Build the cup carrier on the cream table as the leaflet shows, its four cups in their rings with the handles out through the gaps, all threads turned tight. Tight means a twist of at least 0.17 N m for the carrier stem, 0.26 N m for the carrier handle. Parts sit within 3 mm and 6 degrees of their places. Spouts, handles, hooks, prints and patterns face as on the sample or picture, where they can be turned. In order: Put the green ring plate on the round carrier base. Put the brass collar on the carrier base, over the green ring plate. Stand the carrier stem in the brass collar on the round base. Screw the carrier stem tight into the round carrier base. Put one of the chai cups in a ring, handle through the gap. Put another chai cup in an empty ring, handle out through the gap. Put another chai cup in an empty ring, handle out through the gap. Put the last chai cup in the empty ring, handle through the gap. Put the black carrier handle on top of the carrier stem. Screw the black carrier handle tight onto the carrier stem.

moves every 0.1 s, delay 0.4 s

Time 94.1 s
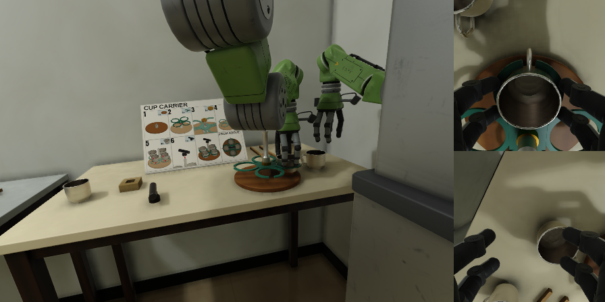C515 R593543434499600500427499432071t518456647i518544647m482543647r482457647e603505361 L550554413500600500495500400063t519539646i518460646m482460646r482540647e518505344

R491496525500471500500 L500472500
R489496529501467500500 L500476499
R488495531501464500500 L500485499
R488495533501462500500 Le499492499
R488495535501460500500 L499499499500499500500
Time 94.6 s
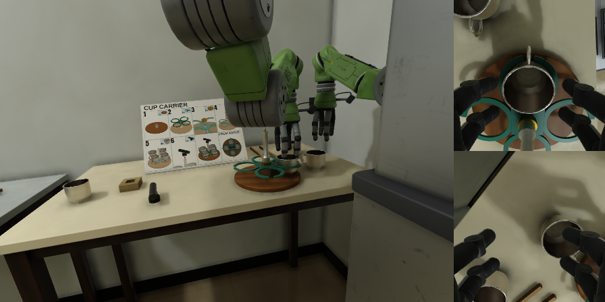C515 R591542440499600499447499415072t518456647i518544647m482543647r482457647e602502368 L550545413500600500495500400070t519543646i518457646m482457646r482543647e518503345

R487495536501459500500
R487495536501460500500
R488496535501460501500
R488498533501462501500
R489501531501464500500
